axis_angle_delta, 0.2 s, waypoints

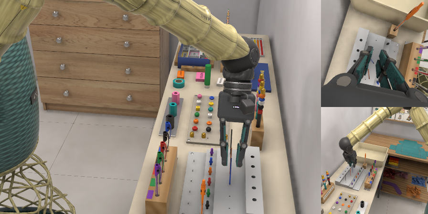R 736 -273 118, -4 -42 -91, -99 11 0, 20. Camera 598 -1084 744, -3 85 -52, 100 3 0

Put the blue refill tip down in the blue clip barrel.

position: 0.0 0.0 0.1; gripper: 0.0
